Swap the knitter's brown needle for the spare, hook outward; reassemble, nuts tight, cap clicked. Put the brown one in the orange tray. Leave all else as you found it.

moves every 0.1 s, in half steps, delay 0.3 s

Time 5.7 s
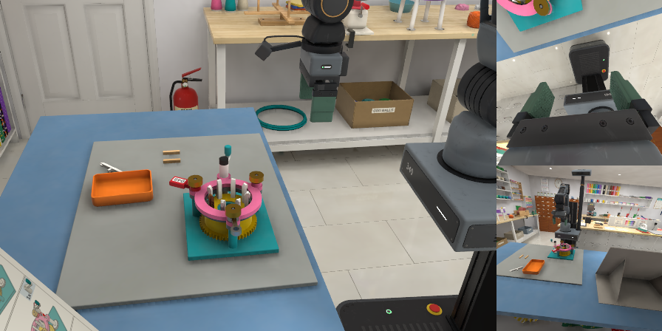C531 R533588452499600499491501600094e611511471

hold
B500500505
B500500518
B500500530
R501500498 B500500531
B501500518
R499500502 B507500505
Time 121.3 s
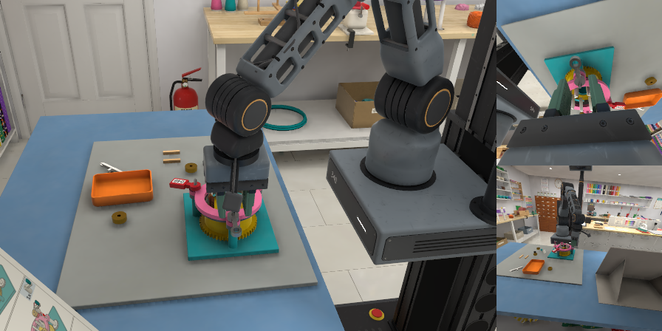C531 R497615407497600509401499483031e554518445

R500514500
R500506500498500499500
hold
R499498502500500500469
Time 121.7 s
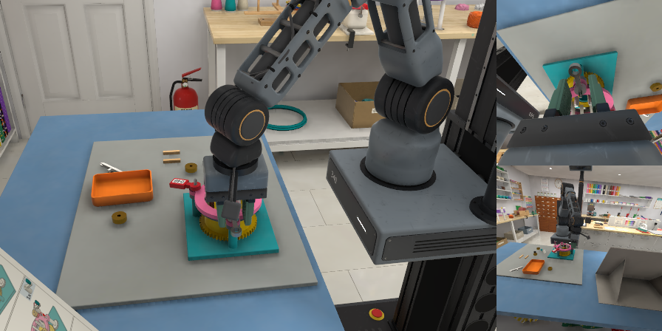C531 R497620407498600507401499484031e552519444

hold
hold
hold
hold
hold
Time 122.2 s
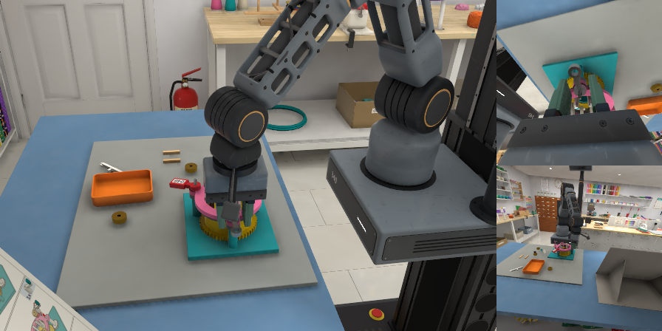C531 R497620408498600507401499484031e552519444

hold
hold
hold
hold
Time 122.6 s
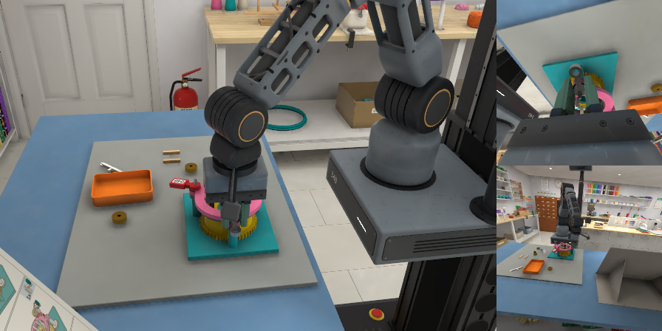C531 R497620408498600507401499484019e552519444

R500492500494498500500
R500484500488498498500
R500470500490498499500
R503460499496502499500
R515460494500522500500
R527472490500544500500
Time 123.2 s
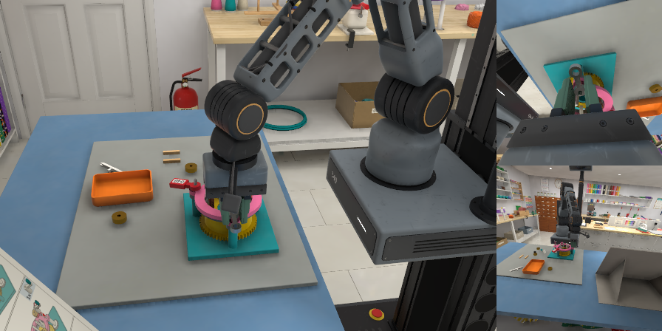C531 R497617408499600501401499483019e554518446

R539498486500564500500
R546524482500576500500
R549540481500582500500
R551546481500582500500
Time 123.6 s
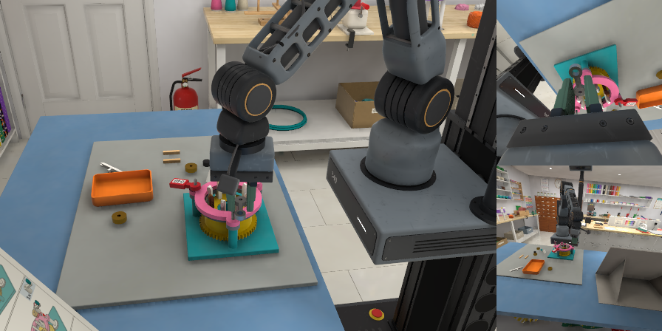C531 R501611406499600501400499505019e558516448

R549548481500580500500
R548552483500578500500
R544556483498574499500
R539560486498564499500
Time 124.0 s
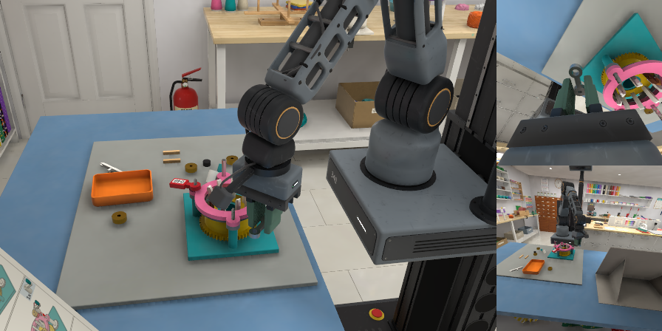C531 R511619402500600501419499559019e560516446

R527556490501546498500
R516548495501526498500
R505532498
R503520499499502502512
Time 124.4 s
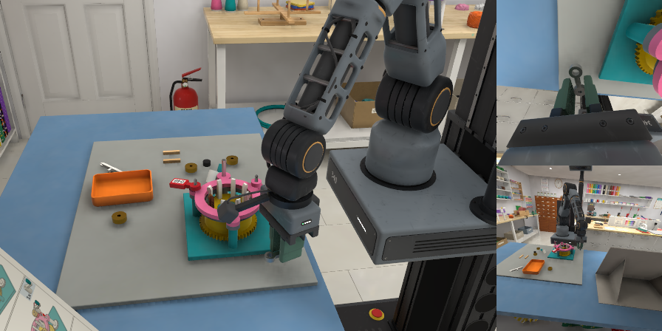C531 R520633399501600501459500591019e557519439

R500510500
R500504500500500500500
hold
hold
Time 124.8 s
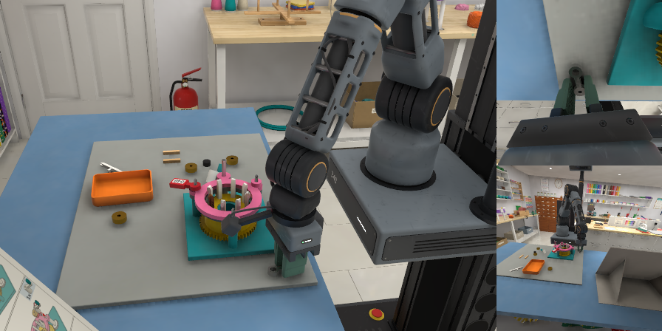C531 R521638398501600501464500593025e555521436

hold
R500484500
R499466502
R494438506500502500503
R485420512500508500500
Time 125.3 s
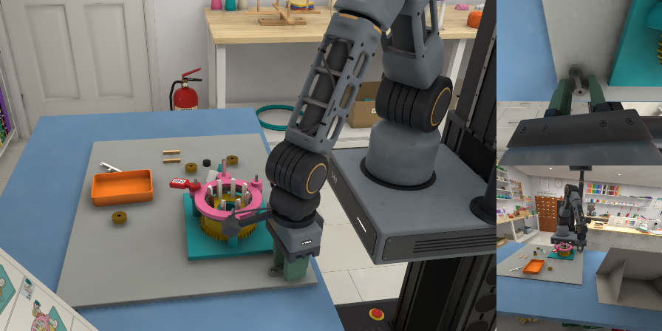C531 R521638398501600501464500593031e556521437

R466414524499516497500
R449422538499524497500
R432440551499532496500
R423456558499536496500
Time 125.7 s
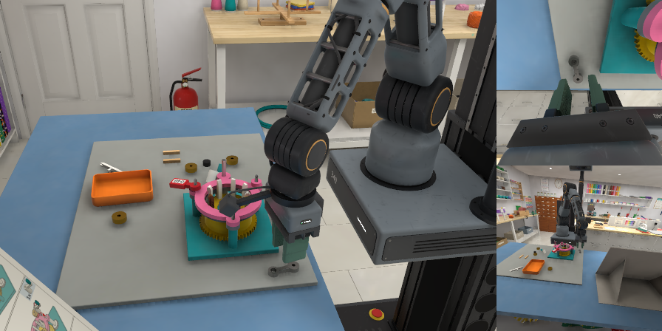C531 R519624400501600500467500594031e562515445

R418472561499540496500
R415482564499540496500
R414486566501540496500
R414488566502540494500
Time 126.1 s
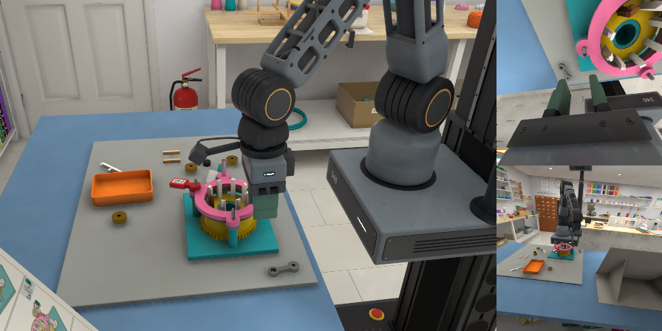C531 R505612411504600498490502599034e559515451

R415494564502542494500
R418504561501540496500
R437522548501530496500
R459534533501520498500
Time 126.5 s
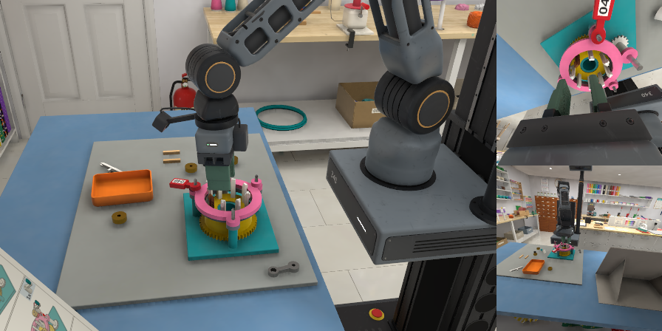C531 R489609422507600497515502599034e552517453

R478530516500510500500
R492516506500504500500
R500506500
hold
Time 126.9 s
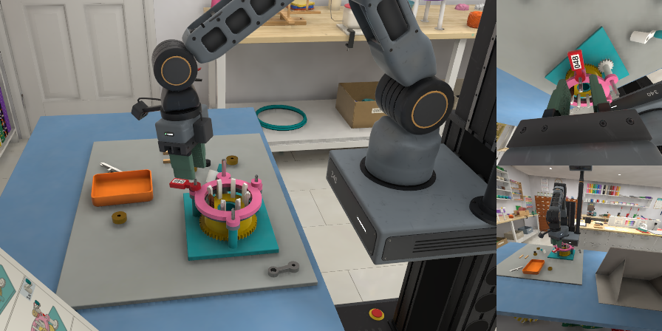C531 R476613433509599495537501593034e542522455

hold
hold
R498510499502496501500
R496522501501492503500
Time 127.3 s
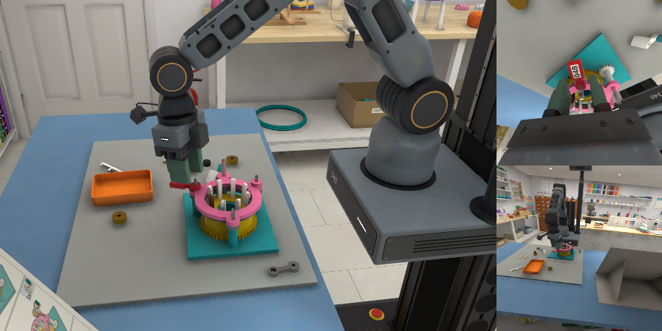C531 R475615433509599495539501592034e540523455

R498528499
R500522500
R502512501
hold
R500500500
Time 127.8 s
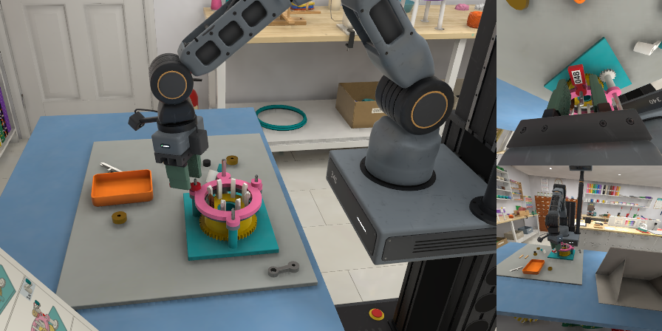C531 R474619433509600496536501593034e539525454

R500500500500500500466
hold
hold
R500500500
hold
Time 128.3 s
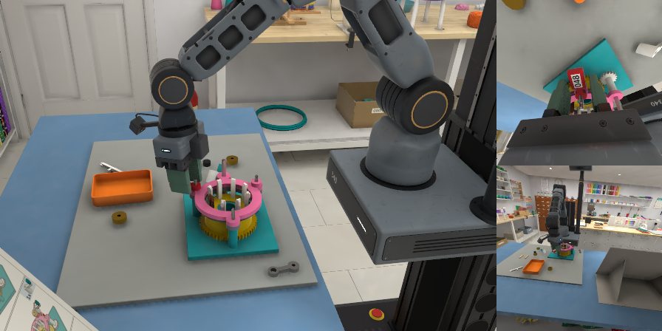C531 R474620433509600496536501593034e538525454

hold
hold
hold
hold
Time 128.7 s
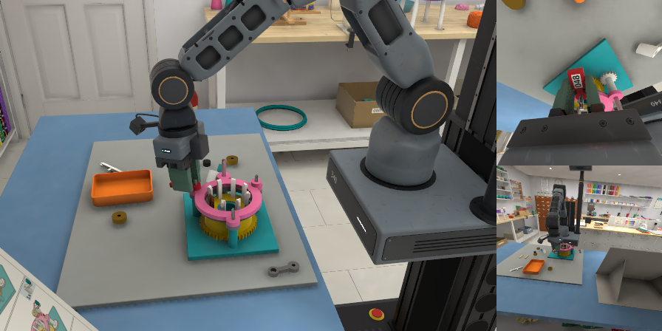C531 R474620433508600496536501593021e538525454

hold
R500498500504500508500
R500494500505500516500
R500486500506498519500
R500478500505498516500
R500470500
R499464504501498503500
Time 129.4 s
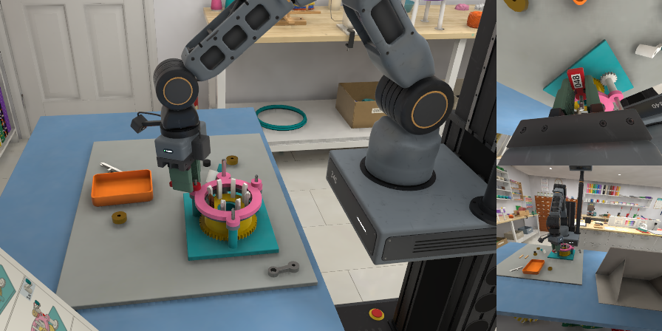C531 R474619433501600498536501593021e542522454

R494466519502486501500
R488480540500472500500
R482512557501460498500
R479544569501452498500
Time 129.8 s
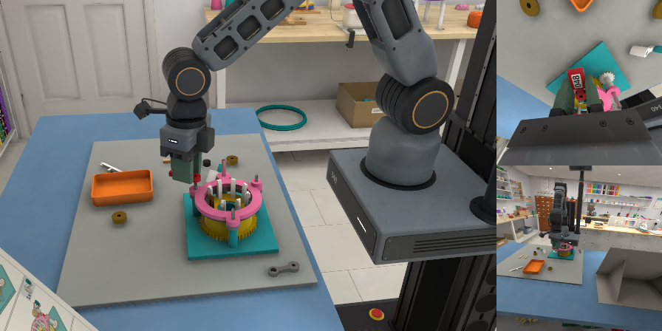C531 R474613434496600500533501594021e546520455

R478564571500448500500
R480568571500448500500
R481568568500450500500
R481566561502456501500
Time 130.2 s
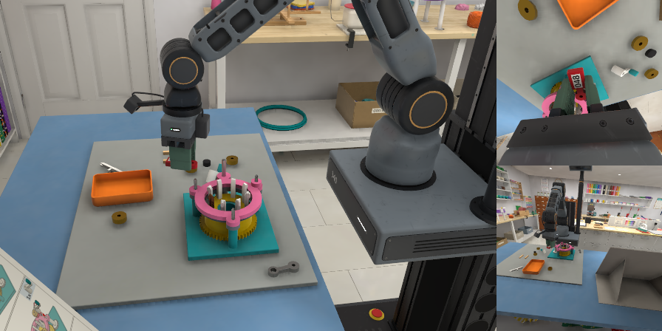C531 R471616444496600500508501600021e543521458

R487558544502468501500
R493546525500480500500
R498530512
R499520504500498500512
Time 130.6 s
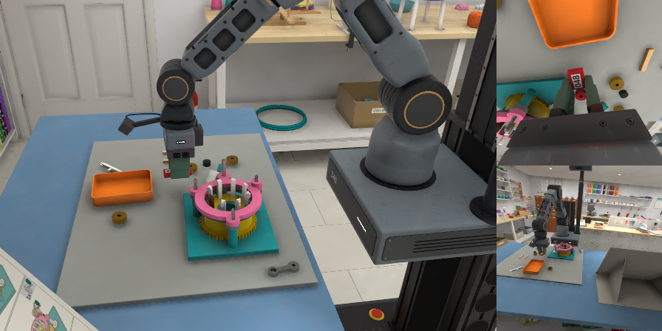C531 R466630458496600498473501596021e534527463

R500510500
hold
hold
hold
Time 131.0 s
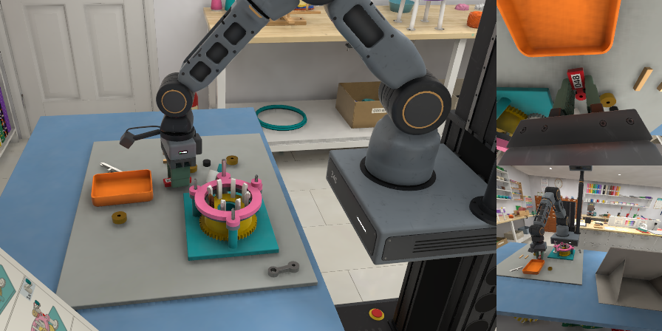C531 R465638462497600498465500594021e529531465

hold
R500484500
R501468498
R505444487500508500500
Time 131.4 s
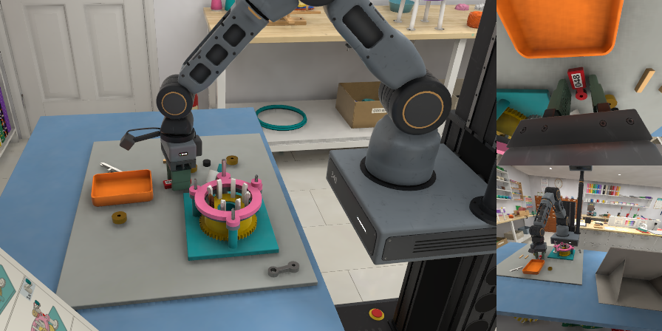C531 R465638462497600498465500594033e529531465

R508426471500516500500
R514420452500528500500
R519426437501536498500
R523434427501542496500
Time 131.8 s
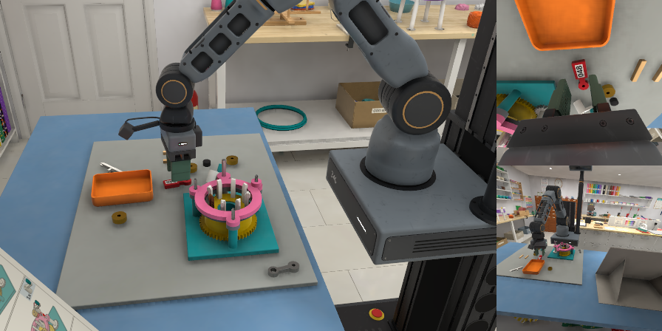C531 R466627459496600498470500595033e535526464

R522440423499544496500
R523454419499548497500
R523476421501546498500
R517512444501532498500
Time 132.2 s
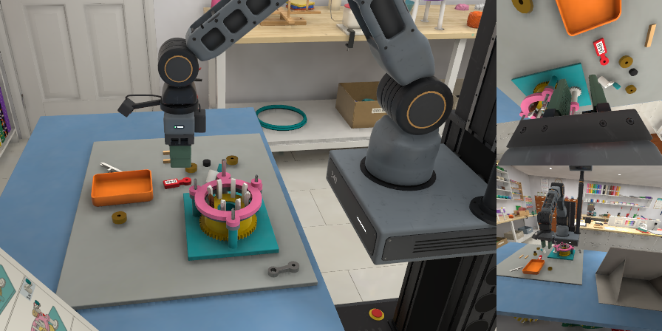C531 R470614447498600500494500600033e542521460

R508540471499516497500
R503538492498506499500
R501520498
R502506501
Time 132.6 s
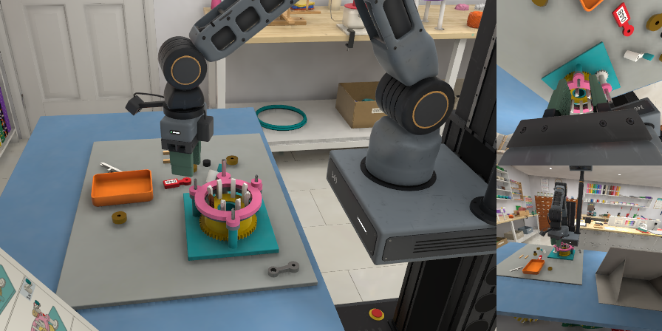C531 R475613433499600500522500598033e544521454

hold
hold
hold
R500510500
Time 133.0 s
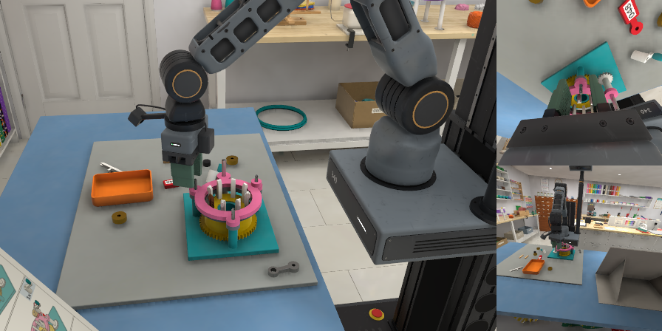C531 R475616432499600500523501597033e544521454

R500520500
R500528500
R500528500
R500526500
R500522500
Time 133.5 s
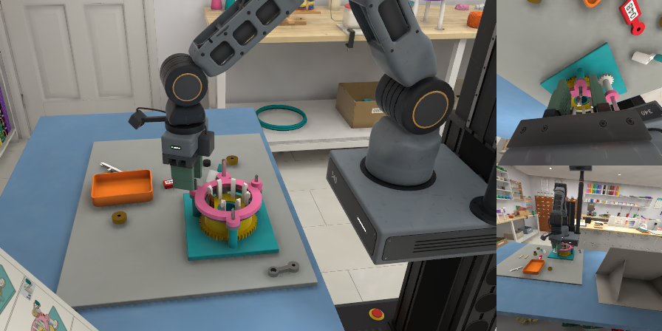C531 R475619432499600500523501597033e542522454

hold
R500504500
hold
R500500500501502498467
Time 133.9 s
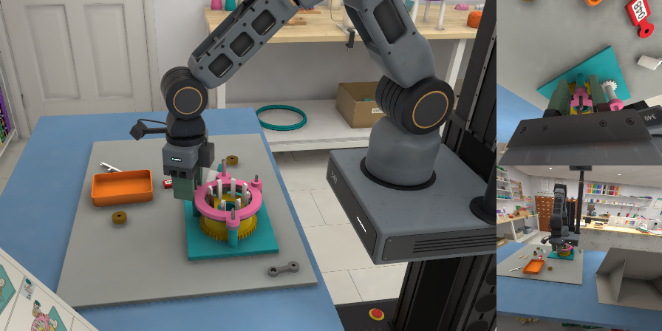C531 R475624432499600500523501597033e540524453

hold
R500500500500500500500
hold
hold
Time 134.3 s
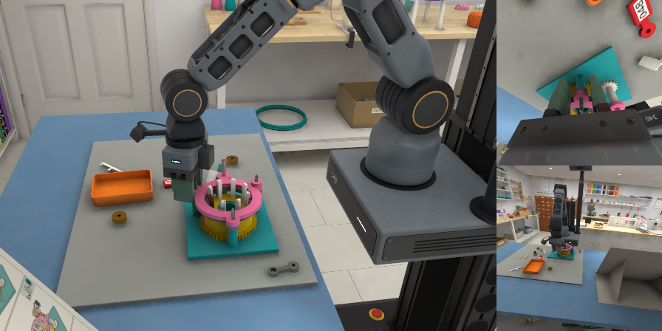C531 R475624432500600500524500597031e540524453

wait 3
R500484500
R500470500
R500458500
R500456500
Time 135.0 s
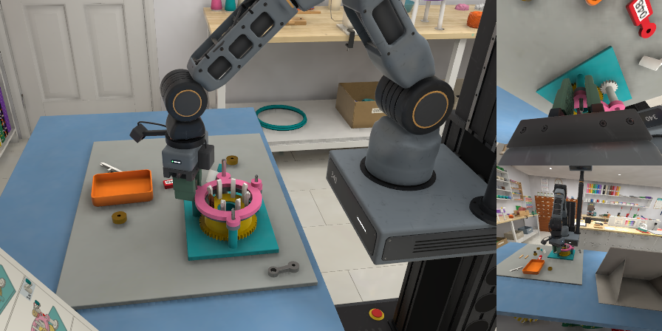C531 R475624432500600500523500597022e540524453

R497454501
R496456499501502498500
R482458492501516498500
R462466483500532500500
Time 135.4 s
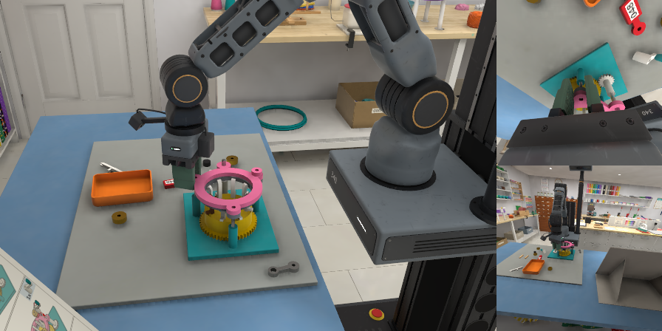C531 R475616432499600500523501597022e544521454

R441488474500548500500
R429512467500558500500
R426532464500562500500
R428544465500560500500
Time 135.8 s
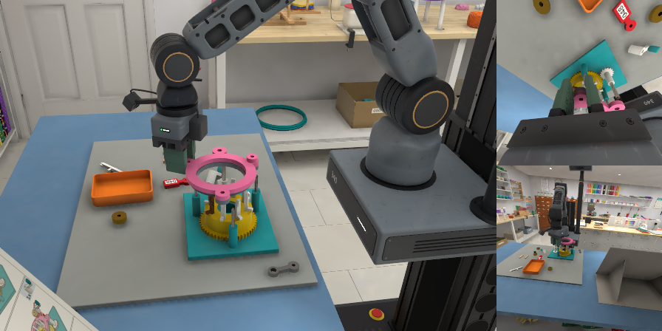C531 R471608431499600500534500594022e543521454

R433556468500556500500
R439570473502548501500
R455582478501536503500
R471586486499524502500
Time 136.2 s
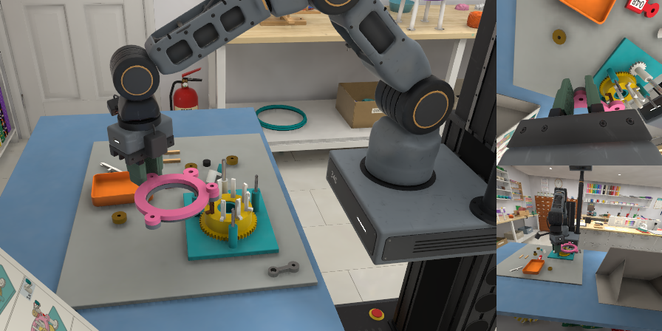C531 R454614423500600500574499567022e527537447

R486572493497514501500
R494554498
R498534499
R500522500500500500511
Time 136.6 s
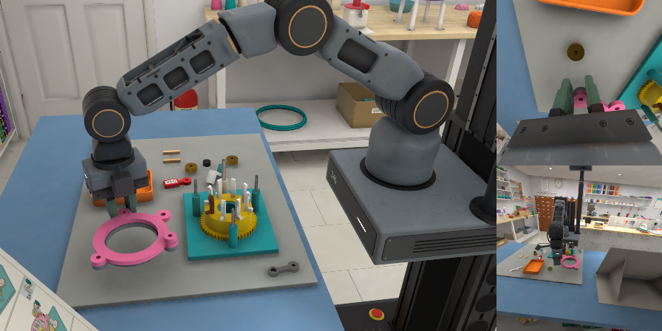C531 R446631419501600501588499548022e519550444

R500510500
hold
R500502500500500500500
hold
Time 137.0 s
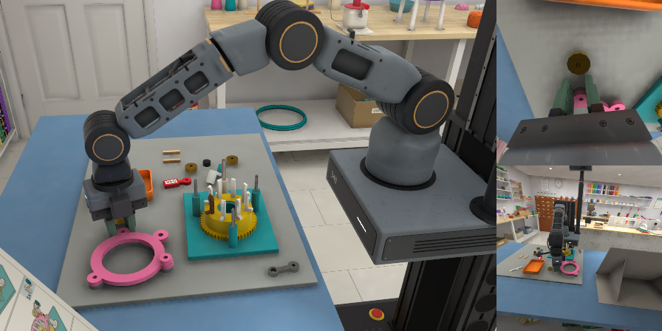C531 R445638419500600501589500546022e517552444

hold
hold
hold
R500480500
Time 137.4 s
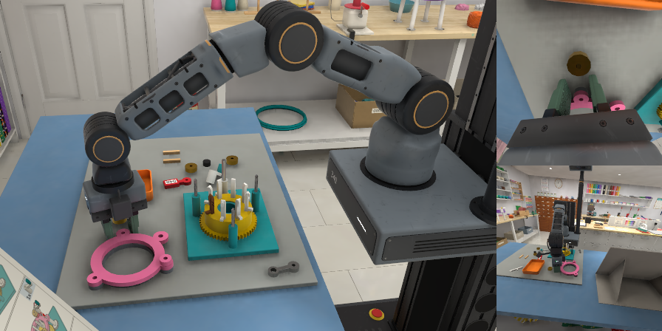C531 R445638418500600500589500546033e517552444

R504462501500496500483
R525450502500470500500
R546454501500444500500
R561454502500426500500
R567458502498420499500
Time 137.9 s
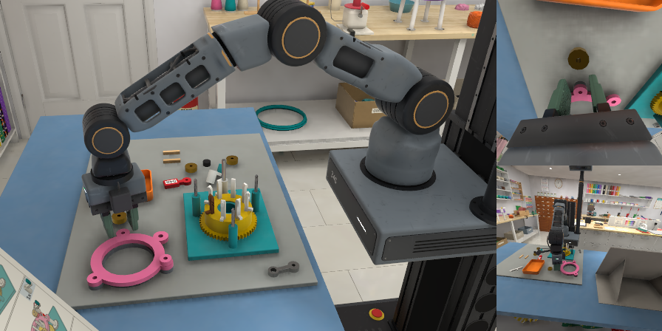C531 R447632419500600501585500553029e520547444

R569460502499418497500
R570462501501416498500
R570462501501416498500
R569462502501416498500
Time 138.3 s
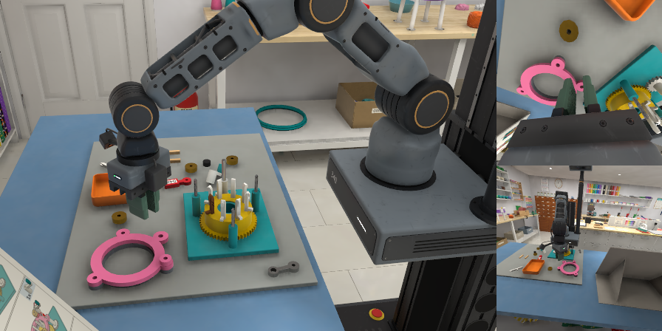C531 R460623419499600500544501590016e530534446

R567464502499416497500
R567468502498418499500
R559482501500430500500
R544498500501448498500
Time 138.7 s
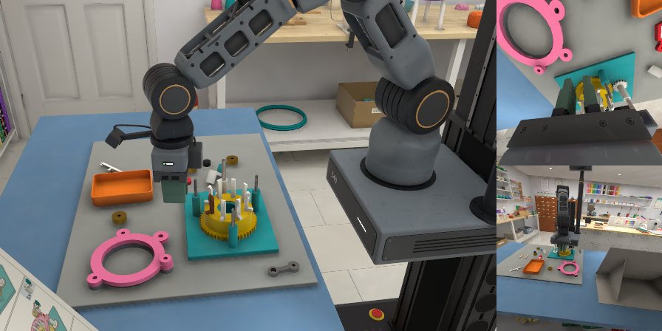C531 R475615420499600500485500599016e542523449

R523508500501470498500
R508508501
hold
R500502500
